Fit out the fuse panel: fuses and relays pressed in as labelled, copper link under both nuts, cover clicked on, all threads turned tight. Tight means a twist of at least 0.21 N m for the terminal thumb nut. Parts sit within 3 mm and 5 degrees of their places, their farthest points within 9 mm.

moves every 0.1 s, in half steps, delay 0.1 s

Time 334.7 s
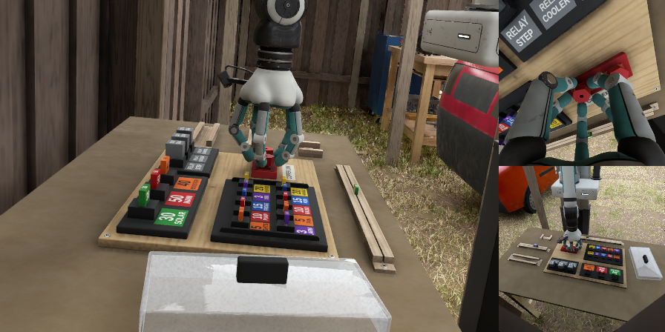C516 R510563492500600500600500503037t500473646i525492647m516522647r485522646l475492647e550407503

R501498501500512500500t500505500i495502500r502496500l505502500
R501498501500548500500t500505500i495502500m497496500r503496500l505502500
R501498501499584501500t500505500i495502500m497496500r503496500l501500500
R503498503499604501500t500505500i495502500m497496500r500500501
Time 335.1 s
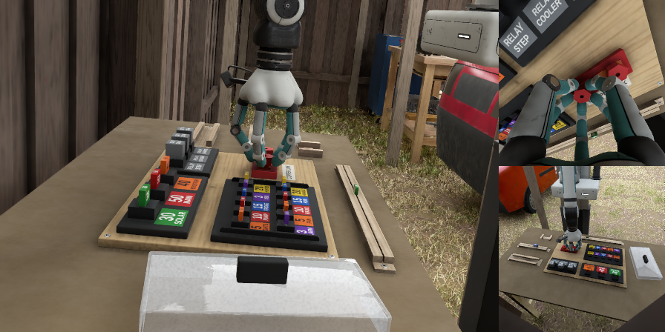C516 R510563492500600500598500479027t500479647i520494647m513517647r487518647l479494647e550407503

R503498503500608500500t500502499i497501498m498498498r501497498l505501498
R501498501500608500500t500506496i490503494m494492494r506490494l512504494
R501498501500606500500t500511493i485505490m490487490r511484489l518506490
R501498501500608500500t500512493i483506490m488485490r511483489l518506490
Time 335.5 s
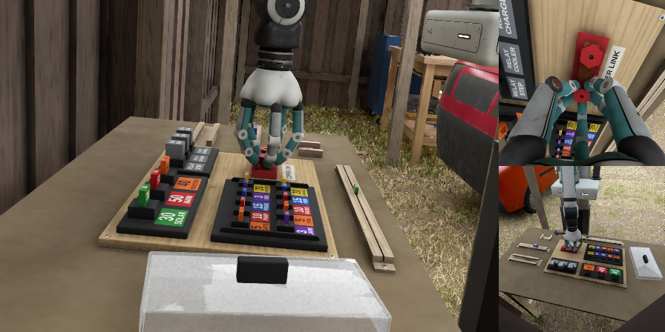C516 R510563492500600500554500416025t500481646i518494646m512516646r488518647l481494647e550407503

R501496501500608500500i483507490m488486490
R501496501500608500500
R501496501500608500500i484507490
R501496501500608500500
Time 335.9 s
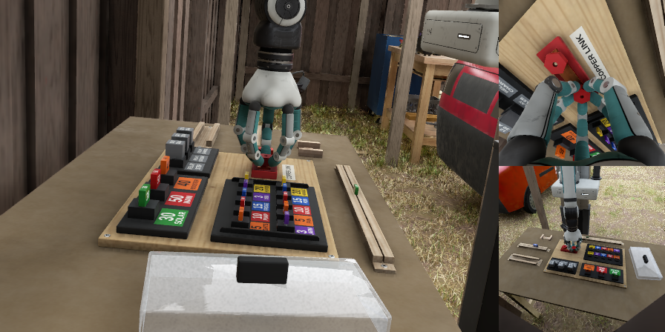C516 R510563492500600500479500402023t500482646i517494646m512515646r488518646l482494646e550407503

R500496503500608500500
R500496503499606501500
R500496503499606501500
R500496503500608500500
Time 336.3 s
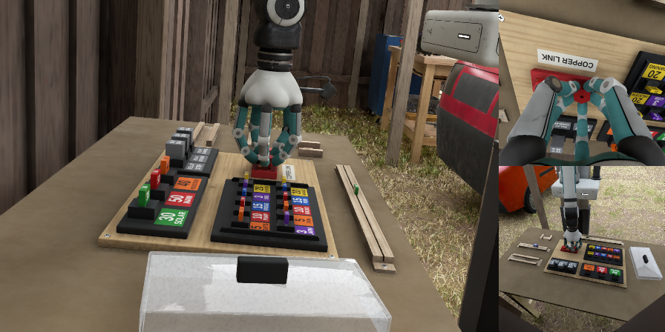C516 R510563492500600500416500446023t500481646i517494646m512515646r489517646l482494646e550407503

R500496503500608500500
R500496503500608500500i484508490m487487490l516507491
R500496503499608501500
R500496503499608501500
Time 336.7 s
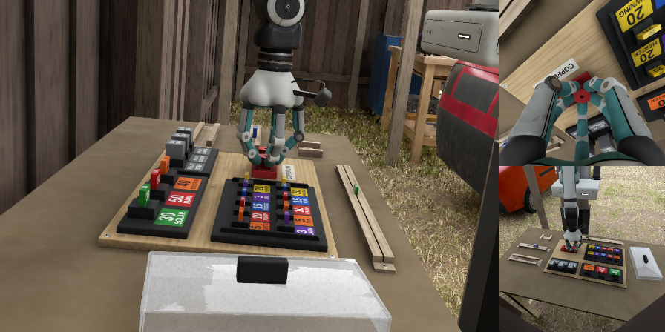C516 R510563492500600500402500522023t500481646i517494646m512515646r489517646l482494646e550407503

R501496504500608500500
R501496504500608500500
R501496504500608500500
R501496504500608500500
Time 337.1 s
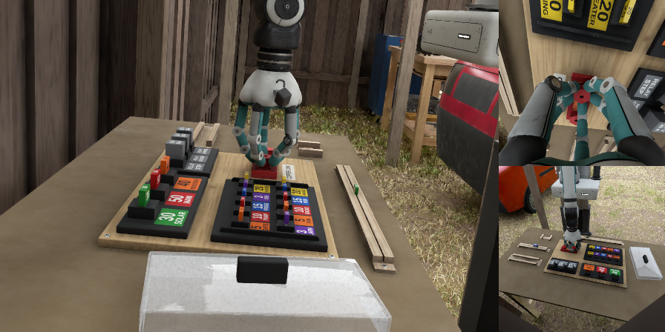C516 R510563492500600500447500585023t500481646i517494646m512515646r488517646l482494646e550407503

R503496503500608500500
R503496503500608503500
R503494503501608501500
R503494503500608500500
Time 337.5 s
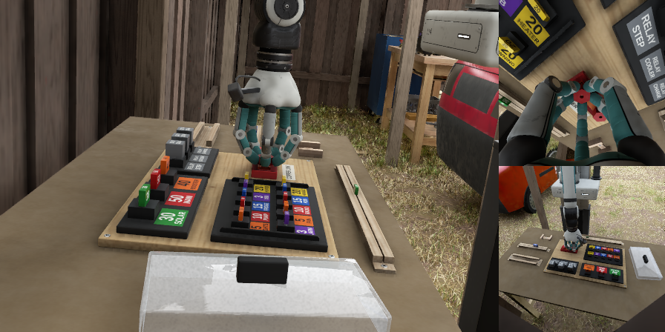C516 R510563492500600500523500597023t500481646i517494646m512515646r488517646l482494646e550407503

R503496503500608500500
R503494503500606500500
R503494503500580500500
R503496503500538500500
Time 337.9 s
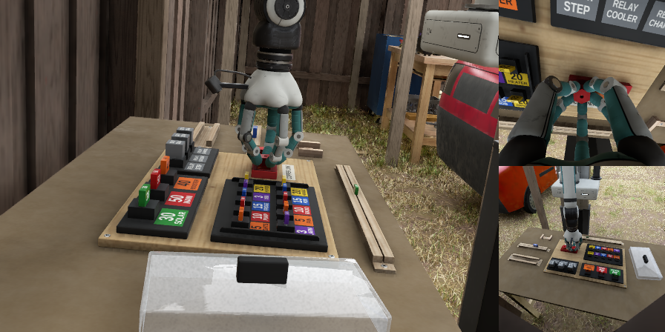C516 R510563492500600500584500554023t500481646i517494646m512515646r488517646l481494646e550407503

Rm487488490r510483489l516508490
hold
Ri485508491m488488491r510484490l515508491
Rt500505497i493504496m494494496r505492495l508504496
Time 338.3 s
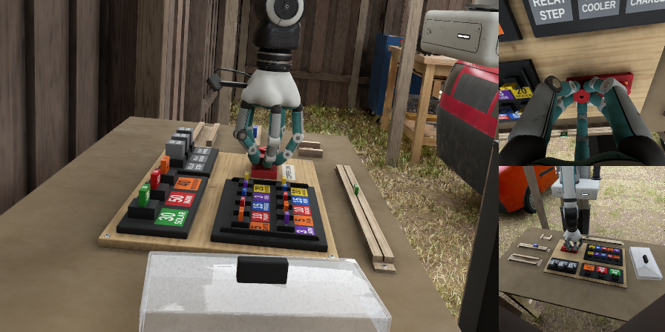C516 R510563492500600500589500546024t500481646i517494646m512516646r488517646l481494646e550407503

Rt500499500i500499500m500499500r501500500l501500500
R503494503500498500500i501500500m501500500r500501500l499500500
R503496503500496500500i501500500m501501500
R501498501500496500500t500500499r500501499l499500499
R501498501500494500500t500499499i501500499m501502499r499501499l499500499
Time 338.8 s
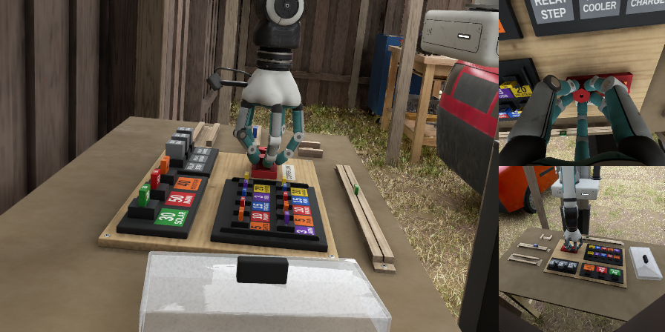C516 R510563492500600500588500548027t500479646i519494647m513517646r487519646l479492647e550407503

R501498501499468501500t500495500i505498500m502504500r497504500l495499500
R501498501499428501500t500494500i506498500l494499500
R503498503500402500500t500495501r497502501l496500500
R503498503500394500500m501502500r499500500
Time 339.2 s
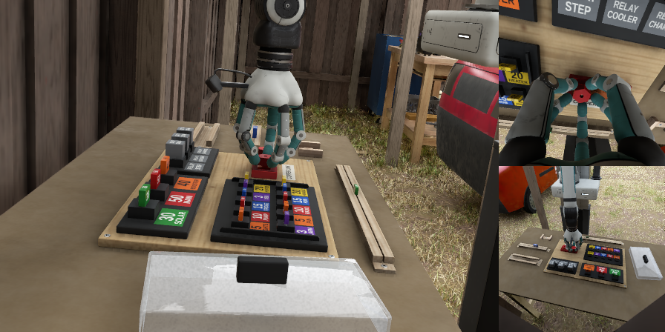C516 R510563492500600500558500581036t500474646i524492646m515520646r485522646l475491647e550407503

R501498501500394500500
R501498501500394500500
R501498501500392500500
R501498501500392500500
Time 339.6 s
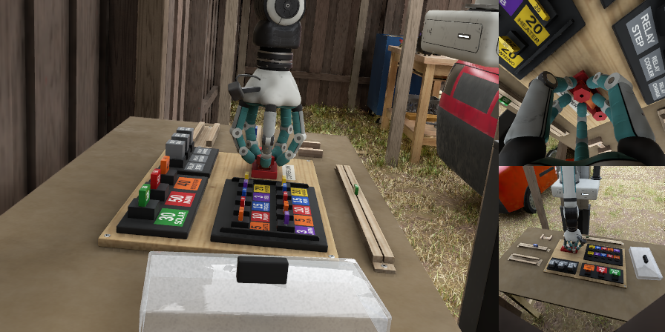C516 R510563492500600500484500599037t500473647i525492646m515521646r484522646l474492646e550407503

R501498501500394500500
R501498501500394500500
R503498503500392500500
R503498503500392500500
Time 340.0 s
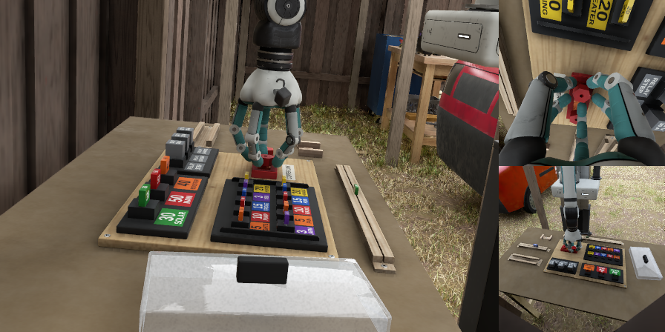C516 R510563492500600501419500558037t500473647i525492646m515521646r484522646l474492646e550407503

R501500501500394500500
R501500501499394499500
R501498501499392499500
R503498503500392500500
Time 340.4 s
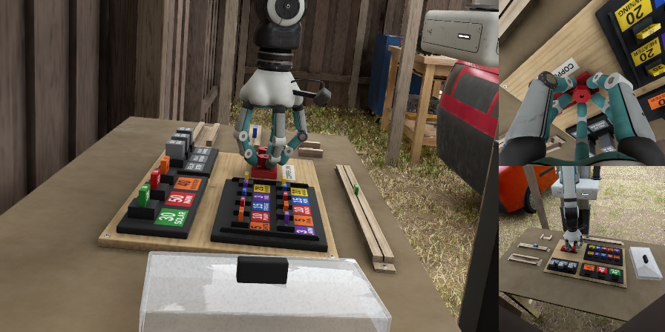C516 R510563492500600500401500483037t500473647i525492646m515521646r484522646l474492646e550407503

R503498503500394500500
R501498501500394500500
R501498501500392500500
R501498501500392500500
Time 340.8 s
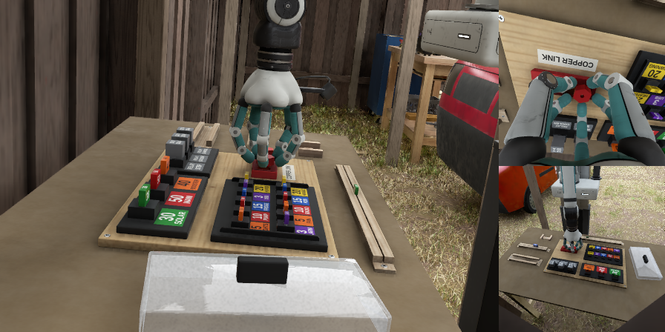C516 R510563492500600500442500418037t500473647i525492646m515521646r484522646l474492646e550407503

R501498501500394500500
R501498501500394500500
R503498503500392500500
R503500503500392500500
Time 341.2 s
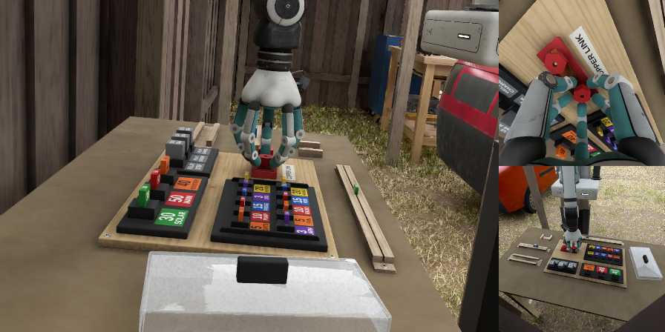C516 R510563492500600500517500402037t500473647i525492646m515521646r484522646l474492646e550407503

R501500501499394501500
R501498501500394500500
R503498503500392500500
R501498501500392500500
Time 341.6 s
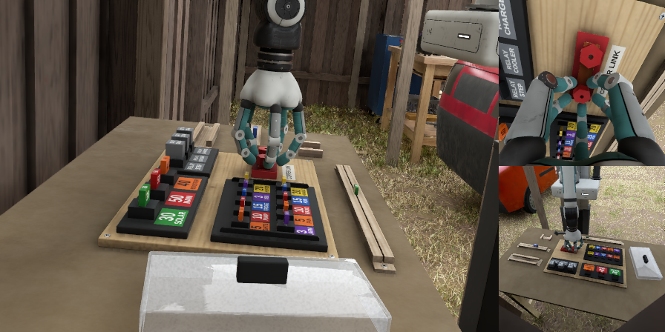C516 R510563492500600500582500443037t500473647i525492646m515521646r484522646l474492646e550407503

R501498501500394500500
R501498501500406500500
R503498503500444500500
hold
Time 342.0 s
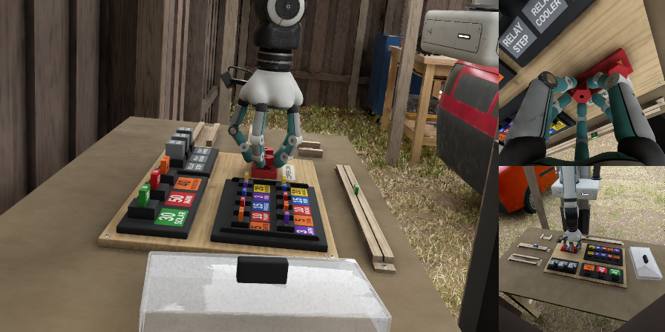C516 R510563492500600500600500502037t500473647i525492646m515521646r484522646l474492646e550407503

hold
hold
R501498501500504500500t500504500i496501500m498497500r502497500l504501500
Rt500505500i496502500
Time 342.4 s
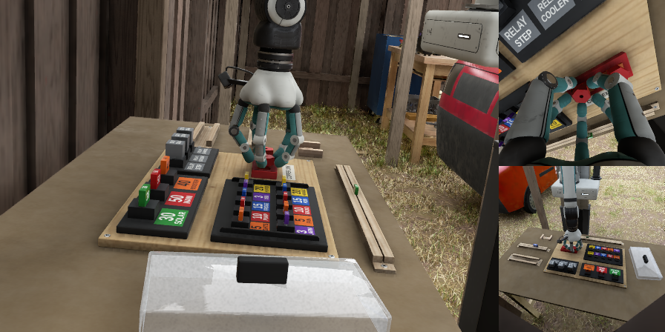C516 R510563492500600501600500502037t500474647i525492646m515521646r485521646l475492646e550407503

R501498501499512501500t500505500i496502500m498497500r502496500l505501500
R501498501499548501500t500505500i495502500m497497500r503496500l505501500
R501498501500586500500t500505500i495501500m497497500r503496500l505501500
R503498503500602500500t500500499i495501500m497497500r503496500l505502500
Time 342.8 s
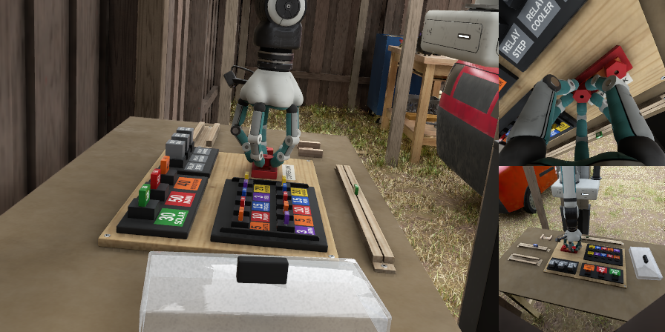C516 R510563492500600500595500469027t500479647i520494647m512517646r488518647l479493647e550407503

R503498503500606500500t500499500i499500500m499498500r500499500l500500499
R503500503500608500500t500506497i494503496m497495497r503494496l508502496
R501500501500608500500t500511495i487505492m493490493r508489492l514504492
R501498501500608500500t500515493i482507489m489486490r511484489l520506489
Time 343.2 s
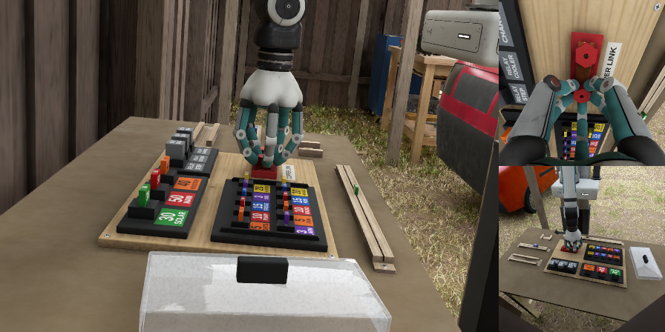C516 R510563492500600500545500411024t500480646i518494646m512515646r489517646l479494647e550407503

R501498501499606501500i483506490
R501496501499606501500t500512494
R501496501500608500500r509484491
R501496501500608500500
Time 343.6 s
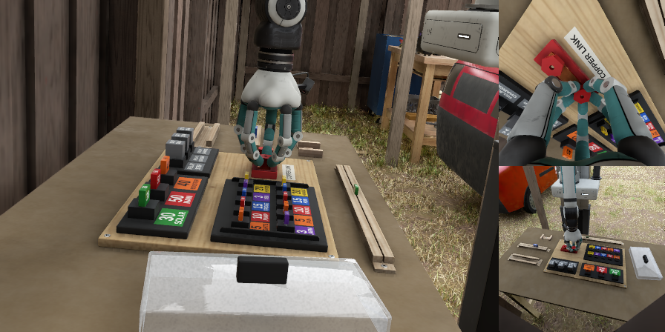C516 R510563492500600500469500405023t500481646i517494646m512515646r490517646l480495646e550407503

R501496501500608500500
R500496503499608501500
R500496503499608501500
R500496503500606500500
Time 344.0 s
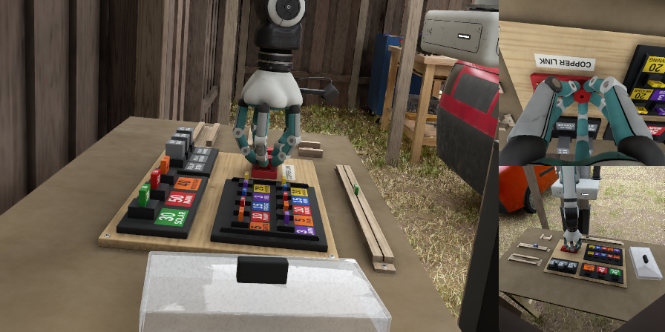C516 R510563492500600500411500455023t500481646i517494646m512515646r490517646l480495646e550407503

R500496503500606500500m488488491r508484490
R500496503499608501500
R500496503499608501500
R500494503500608500500
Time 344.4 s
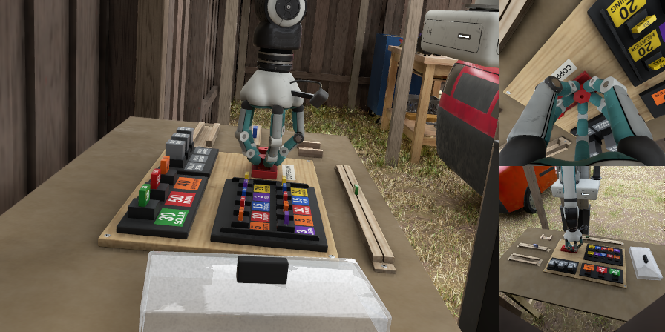C516 R510563492500600500405500532022t500481646i517494646m512515646r490517646l480494647e550407503

R500494503500608500500
R501496504499608501500
R501494504499606501500i484507491r507484490l519505489
R503494503500606500500
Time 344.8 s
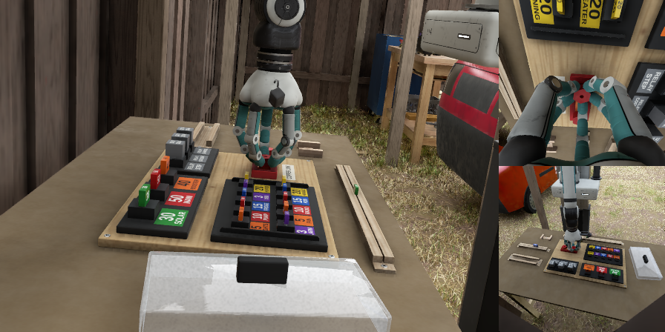C516 R510563492500600500455500589022t500481646i517494646m512515646r490517646l480494647e550407503

R503494503500608500500
R503494503500608500500
R503494503500608500500
R503494503501608501500
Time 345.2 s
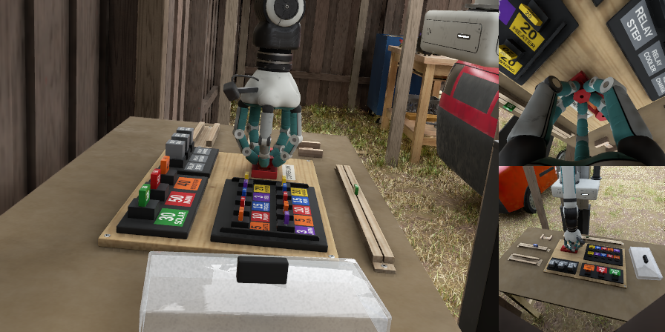C516 R510563492500600500532500595022t500481646i517494646m511515646r489517646l480494647e550407503

R503494503501608501500
R503494503500606500500
R503494503500580500500
R503494503500538500500
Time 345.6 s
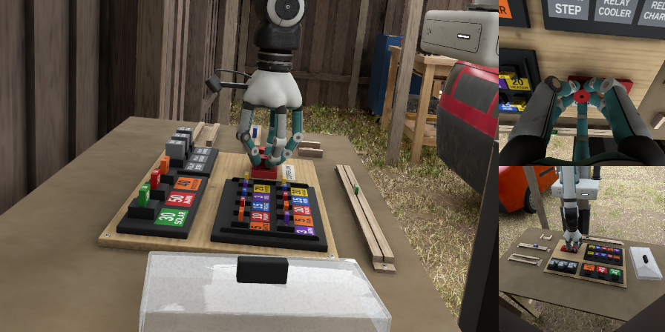C516 R510563492500600500586500550022t500481646i517494646m511515646r489517646l480494647e550407503

hold
hold
Rt500509495i489505494m492492494r506488494l514504493
R503494503500498500500t500503498i497501498m498498498r502497498l504501498
R503494503500496500500t500499500i501500500m500501500r500501500l499500500
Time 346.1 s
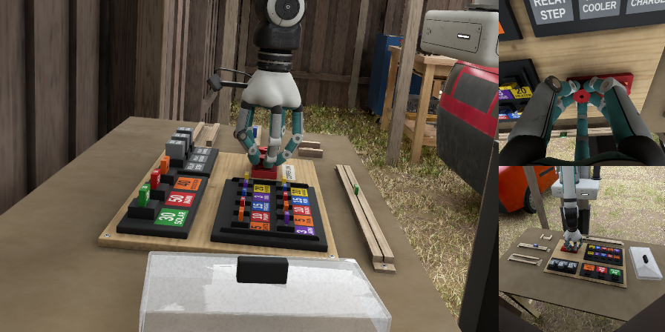C516 R510563492500600500588500547023t500480646i518494646m511515646r489517646l479494647e550407503

hold
R501496501500496500500t500499500m500501500r500501500
R501496501500488500500i501500500m501501500r499501500l500500499
R501498501500452500500t500497499i503499499m502503499r498502499l498499499
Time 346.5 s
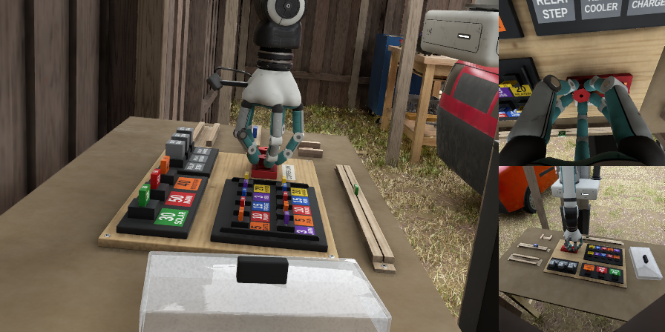C516 R510563492500600500586500551027t500478647i519494647m512517646r488518647l478493647e550407503

R501498501500416500500t500495499i506498499m503504500r497503499l496498499
R501498501500398500500t500494500i505498500r497503500
R501498501500394500500t500497500m502503501l498499500
R503498503500392500500
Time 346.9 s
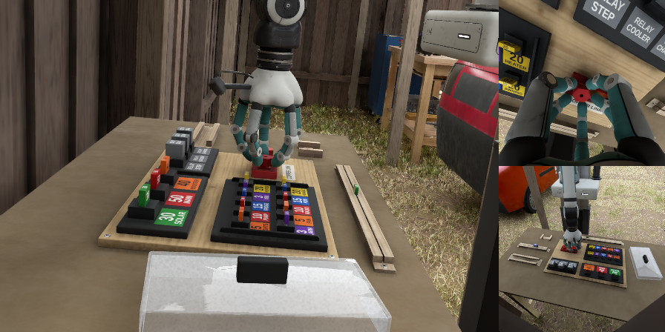C516 R510563492500600500534500594036t500473646i524492646m515520646r485521646l474492646e550407503

R503500503500392500500t500501500
R501498501500392500500
R501498501500394500500
R501498501500394500500i501500500
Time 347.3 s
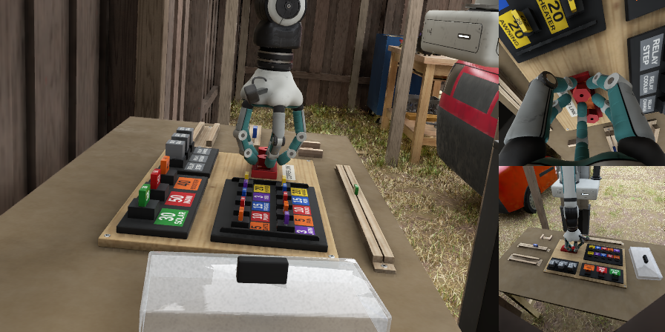C516 R510563492500600500457499590036t500474646i525492646m515521646r485521646l474492646e550407503

R503500503500392500500
R503498503499392499500
R501498501499394499500
R501498501500394500500
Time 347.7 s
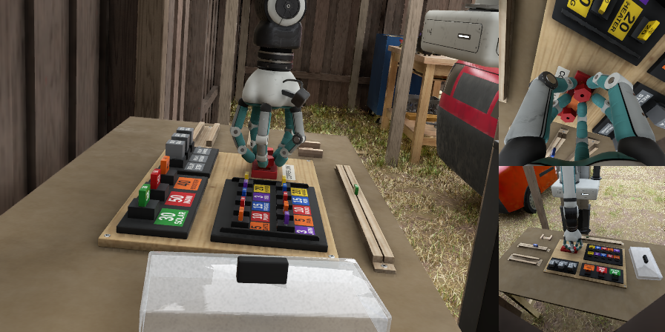C516 R510563492500600500406500533036t500474646i525492646m515521646r485521646l474492646e550407503

R501498501500392500500
R501498501500392500500
R501498501500394500500
R503498503500394500500
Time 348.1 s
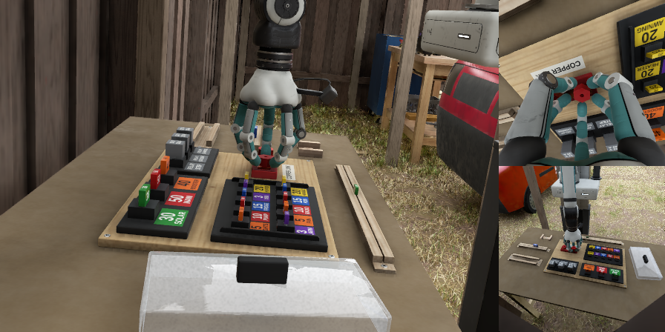C516 R510563492500600500410500457036t500474646i525492646m515521646r485521646l474492646e550407503

R503498503500392500500
R501498501500392500500
R501500501500394500500
R501500501500394500500
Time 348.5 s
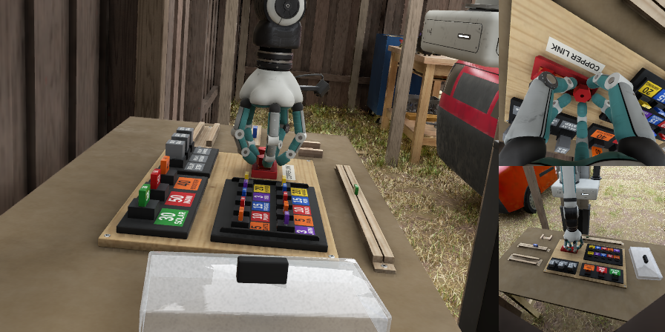C516 R510563492500600500467500406036t500474646i525492646m515521646r485521646l474492646e550407503

R501498501500392500500
R501498501499392501500
R501498501499392501500
R503498503500394500500
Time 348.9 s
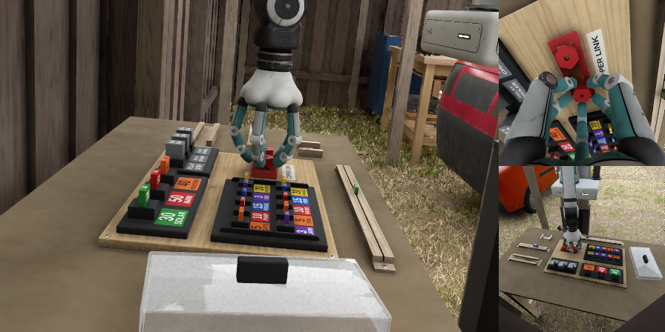C516 R510563492500600500544500410036t500474646i525492646m515521646r485521646l474492646e550407503

R503498503500394500500
R501498501500392500500
R501498501500392500500
R501498501500394500500
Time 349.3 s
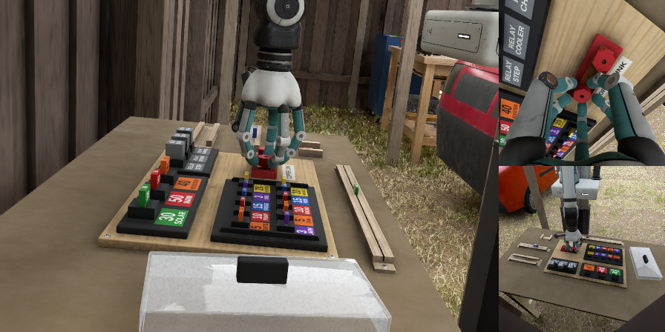C516 R510563492500600500595500468036t500474646i525492646m515521646r485521646l474492646e550407503

R503498503500422500500
R503498503500462500500
hold
hold
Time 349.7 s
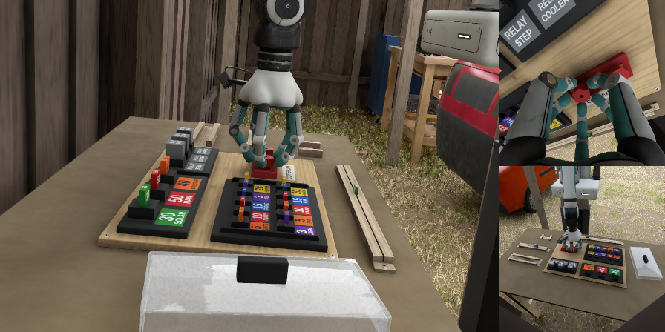C516 R510563492500600500600500504036t500474646i525492646m515521646r485521646l474492646e550407503

Rt500499500
R501498501499502501500t500503500i497501500m498497500r501497500l503501500
Rt500504500i496501500r502496500l504501500
R501498501500504500500m498496500l504501500
R501500501500512500500t500504500i496501500m498496500r503496500l504501500
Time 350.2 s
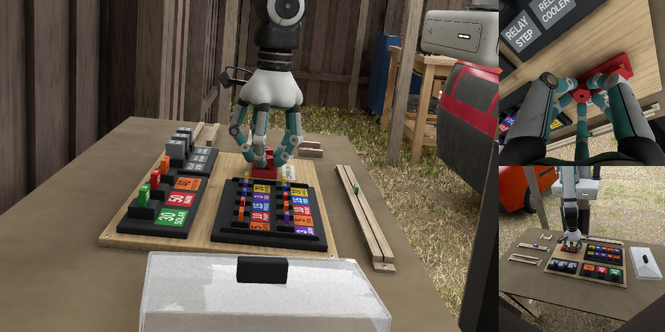C516 R510563492500600500600500503031t500476646i523492646m514519646r486519646l477492646e550407503

R501500501500548500500t500504500i496502500m497496500r503496500l504501500
R503498503500586500500t500504500i496502500m500501500l504502500
R503498503500604500500t500499500i500501500m500501500r501500500l504502500
R503498503500606500500t500501500i498501499m499499499r501499499l501500500
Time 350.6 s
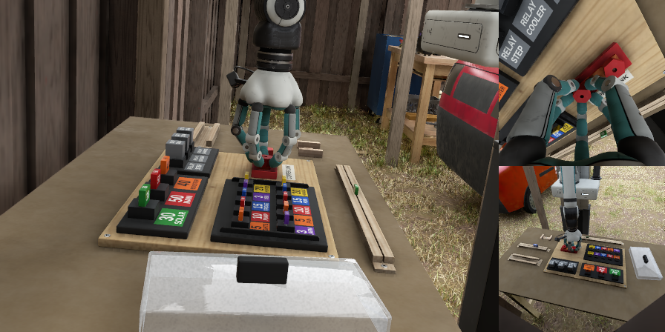C516 R510563492500600500592500461026t500479647i521493647m513518647r488517647l480494647e550407503

R503498503500608500500t500505497i492503496m495492496r505493496l506502496
R501498501500608500500t500511495i485505493m491487493r508487493l513503493
R501498501500608500500t500514493i481506489m488484490r511483489l518504489
R501498501500608500500l517504490
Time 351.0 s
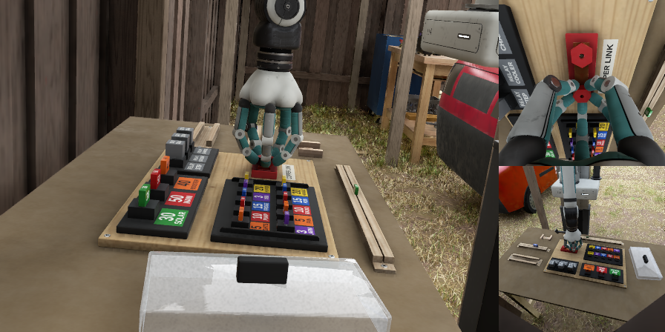C516 R510563492500600500537500407024t500480646i519494647m512516646r489516646l481495646e550407503

R501498501500608500500
R501496501500606500500m490486491
R501496501499606501500r509485490l517503491
R501496501499608501500
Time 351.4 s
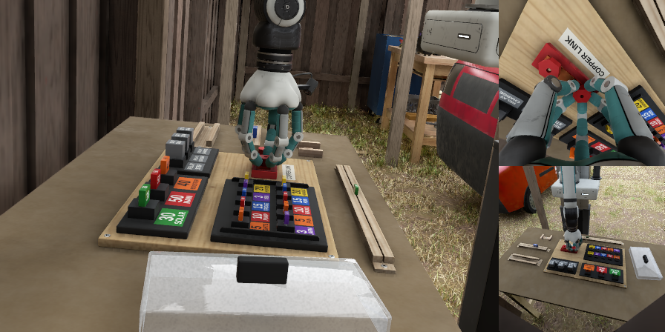C516 R510563492500600500460500408023t500480646i519494646m511515646r489516646l482495646e550407503

R501496501500608500500
R500496503500608500500
R500496503500608500500
R503496503500608500500
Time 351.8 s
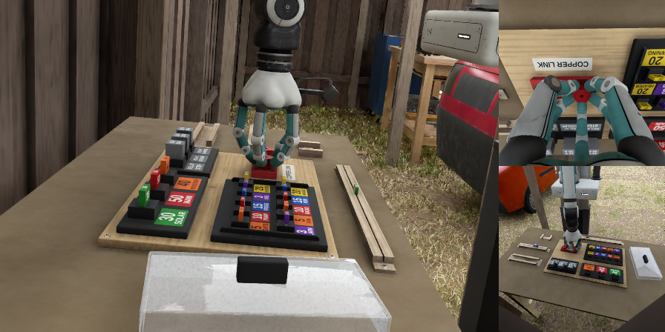C516 R510563492500600500407500464023t500480646i519494646m511515646r489515646l482494646e550407503

R503496503500608500500
R501496501500608500500
R503496503500608500500
R503496503501606501500
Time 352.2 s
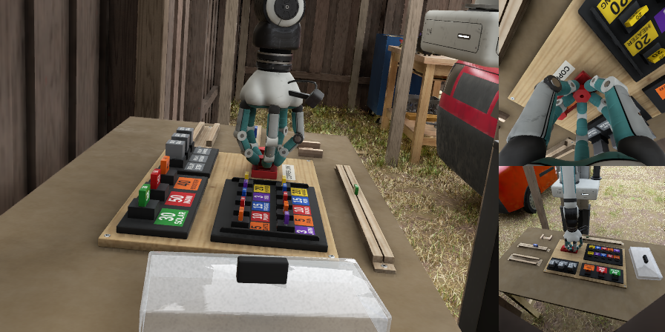C516 R510563492501600500409500541023t500480646i519494646m511515646r489515646l482494646e550407503

R503496503501606501500t500514493i482504490r509485491
R501496501499608501500
R501496504499608501500
R503496503500608500500
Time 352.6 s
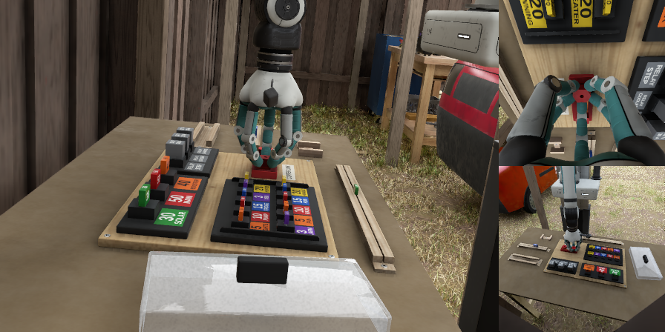C516 R510563492500600500465500594023t500480646i519494646m511515646r489515646l482494646e550407503

R501496501500608500500
R501496501500608500500
R501496501500608500500
R501496501500608500500
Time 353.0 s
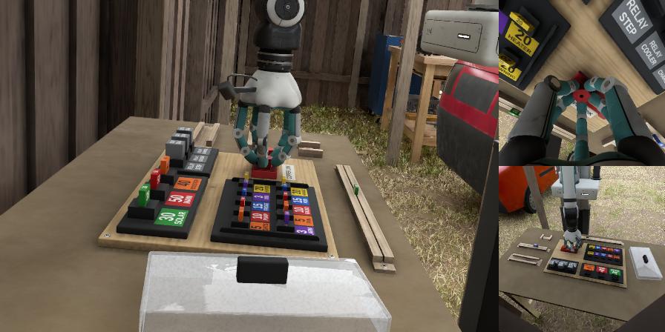C516 R510563492500600500542500591023t500480647i519494646m511515646r489515646l482494646e550407503

R501496501500606500500
R501496501500580500500
R501496501500538500500
hold
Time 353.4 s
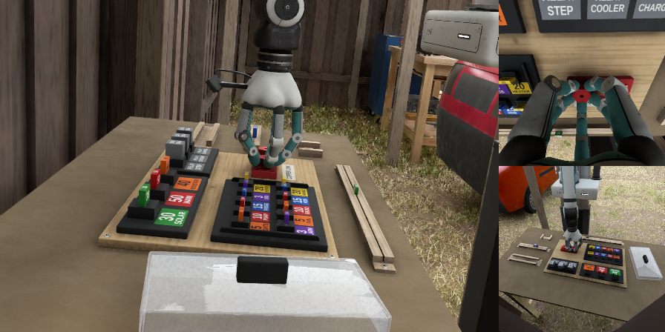C516 R510563492500600500588500547023t500480647i519494646m511515646r489515646l482494646e550407503

Ri482503490m491486491l517503490
hold
hold
hold
R501494501
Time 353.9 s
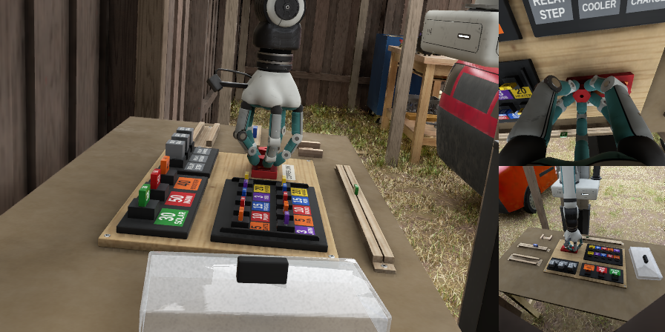C516 R510563492500600500589500546023t500480647i519493646m511515646r489515646l482494646e550407503

hold
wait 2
Rt500507497i490502496m496493497r505493496l509501496
R500494503500498500500t500501500i499500500m500499500r500499500l501500500
Rt500499500i501500500m500501500r500501500l499500500
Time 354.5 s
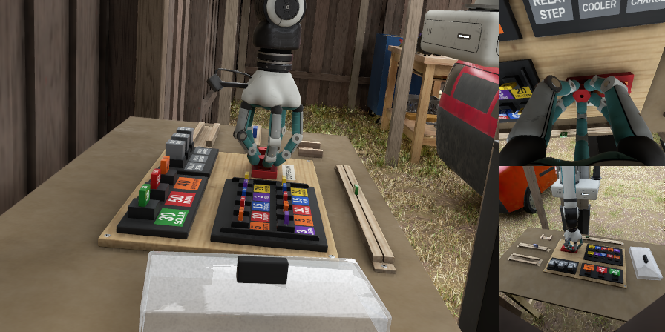C516 R510563492500600500588500547024t500479647i520493647m511516647r488516647l481494647e550407503

R501496501500498500500m500500499r500500499
R501496501500496500500t500499499i501500499m501500499r500500499l500500499
R501498501500488500500i501499499m501500499r500500499l499499499
R501498501499452501500t500495499i504498499m503503499r497504499l496498499
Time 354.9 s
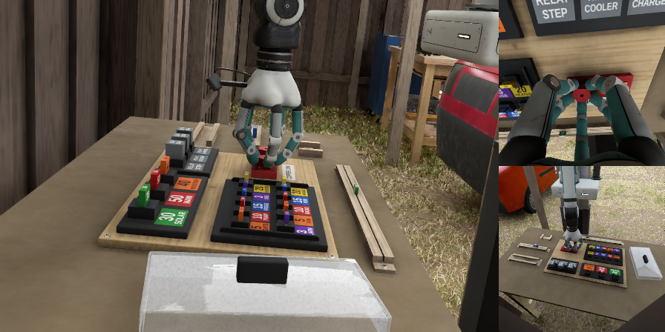C516 R510563492500600500586500551028t500478647i522493647m512518646r487517647l480493646e550407503

R501498501499416501500t500496500m504504500r496505499l495498500
R503498503500398500500i503499500m504504500r496505500
R503498503500392500500r498503501
R503498503500392500500m500501501r500501501
